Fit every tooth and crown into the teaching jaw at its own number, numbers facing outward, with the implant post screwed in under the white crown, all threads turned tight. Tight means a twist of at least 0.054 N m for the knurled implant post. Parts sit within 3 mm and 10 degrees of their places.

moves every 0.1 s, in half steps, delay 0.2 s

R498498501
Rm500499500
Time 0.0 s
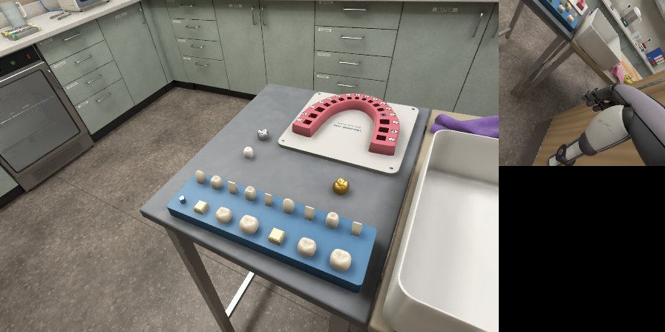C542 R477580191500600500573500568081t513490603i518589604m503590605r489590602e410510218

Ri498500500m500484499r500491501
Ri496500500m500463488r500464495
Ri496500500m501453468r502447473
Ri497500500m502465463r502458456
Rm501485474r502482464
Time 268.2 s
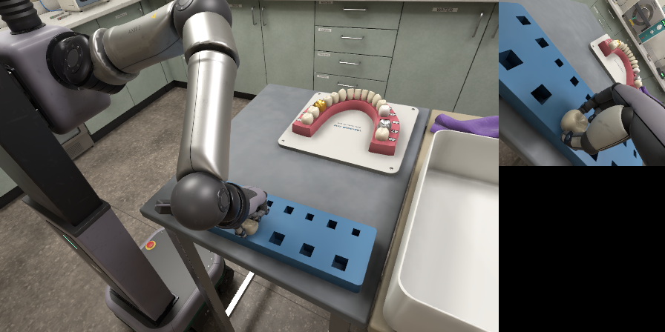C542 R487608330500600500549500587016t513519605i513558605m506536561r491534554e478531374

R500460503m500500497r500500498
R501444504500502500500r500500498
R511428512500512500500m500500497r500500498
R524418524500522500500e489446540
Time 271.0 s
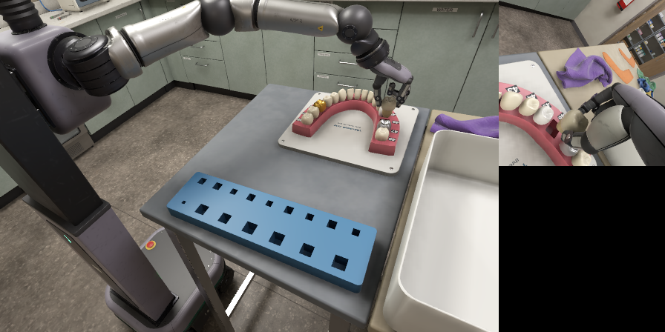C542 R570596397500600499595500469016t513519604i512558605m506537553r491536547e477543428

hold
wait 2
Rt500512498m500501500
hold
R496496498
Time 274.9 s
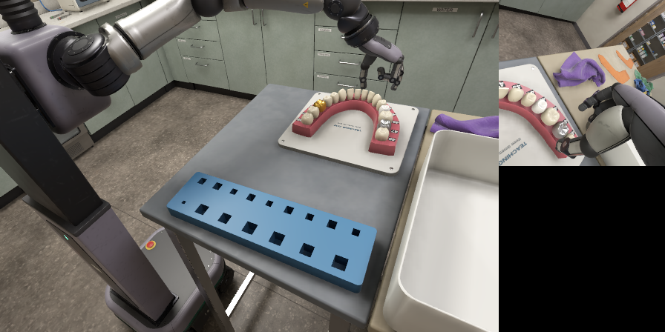C542 R561582398498600501596502471033t513508605i512570606m505537562r491534555e471533435

R360496503e410462560
R361500504e412468552
R370500503e416474544
R382500502e422480535
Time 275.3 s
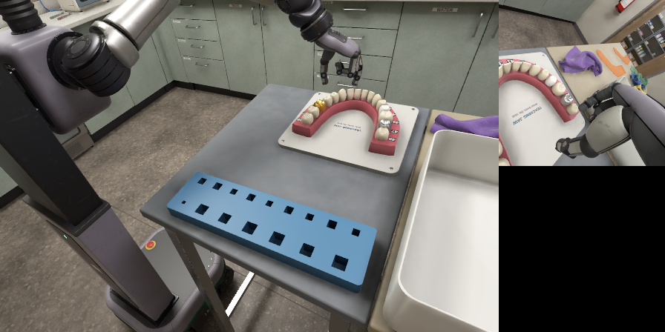C542 R538578398499600501596501471033t513508605i512570606m505537562r491534555e456524446

R401500501e433486527
R419500503e446490521
R441500502e462494515
R458500503
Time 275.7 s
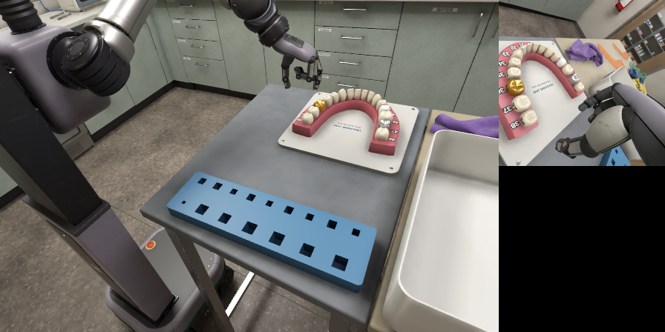C542 R519578399499600501596501471033t513508605i512570606m505537562r491534555e443520453

R476500500
hold
hold
hold
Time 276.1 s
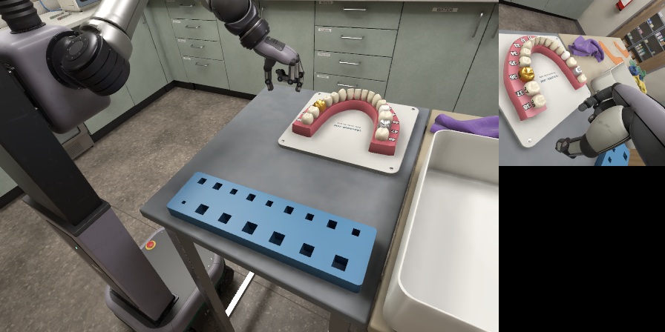C542 R511578399498600501596502471033t513508605i512570606m505537562r491534555e437519455

hold
hold
hold
hold
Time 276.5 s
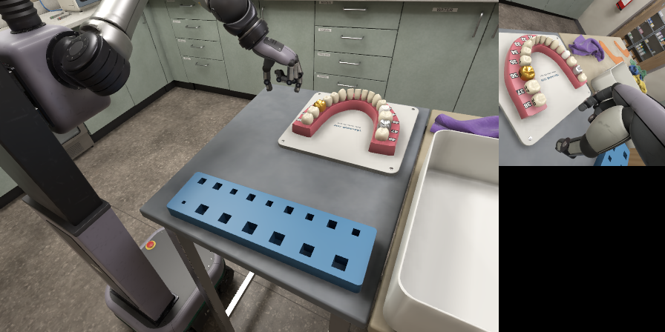C542 R510578399498600501596502471033t513508605i512570606m505537562r491534555e437519455

hold
hold
hold
hold
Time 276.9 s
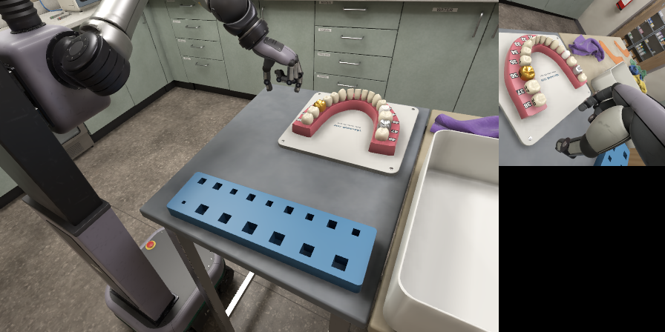C542 R510578399498600501596502471033t513508605i512570606m505537562r491534555e437519455

done
